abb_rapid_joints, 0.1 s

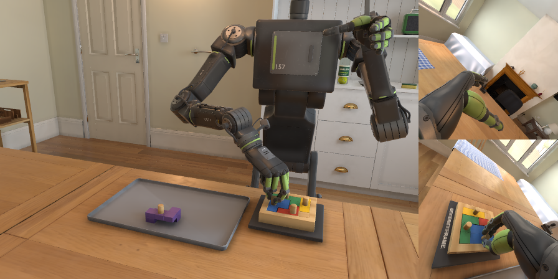R joints 41 26 -55 91 57 -55 -13, 493 -23 824, 2 8 -100, 51 85 8, 6, tips 15 36 124, 24 56 125, 6 59 125, -10 43 56, -22 42 51. L joints 41 13 -17 137 6 -91 104, 506 107 1239, 68 -71 -17, -73 -69 -2, 96, tips 15 12 123, 21 -106 124, 4 -106 125, -13 -107 122, -28 -104 102. Torso joints 448. Camera 1300 -6 1226, -93 -22 -30, -24 97 2
T_ROB_R: MoveAbsJ [40.6,26.2,-54.9,90.6,56.9,-55.3,-13.4], vmax, fine, tool0;
T_ROB_R: g_MoveTo 6.4;
T_ROB_R: Set_thumb [14.7,36.1,123.7];
T_ROB_R: Set_index [23.9,56.2,125.0];
T_ROB_R: Set_middle [5.7,58.7,124.7];
T_ROB_R: Set_ring [-9.9,42.5,56.2];
T_ROB_R: Set_little [-21.9,41.8,51.0];
T_ROB_L: MoveAbsJ [41.4,12.8,-17.4,136.9,6.3,-90.9,103.6], vmax, fine, tool0;
T_ROB_L: g_MoveTo 96.0;
T_ROB_L: Set_thumb [15.0,12.0,123.1];
T_ROB_L: Set_index [21.1,-105.6,124.2];
T_ROB_L: Set_middle [4.0,-106.2,125.3];
T_ROB_L: Set_ring [-12.5,-106.9,121.5];
T_ROB_L: Set_little [-28.1,-104.4,102.2];
Set_torso [448.3];

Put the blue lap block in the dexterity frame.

T_ROB_R: MoveAbsJ [40.7,26.1,-55.0,90.4,57.0,-55.7,-13.4], vmax, fine, tool0;
T_ROB_R: g_MoveTo 4.3;
T_ROB_R: Set_thumb [14.5,36.3,123.4];
T_ROB_R: Set_index [23.7,56.5,124.8];
T_ROB_R: Set_middle [5.7,58.8,124.4];
T_ROB_R: Set_ring [-10.2,42.0,56.4];
T_ROB_R: Set_little [-21.4,41.6,50.9];
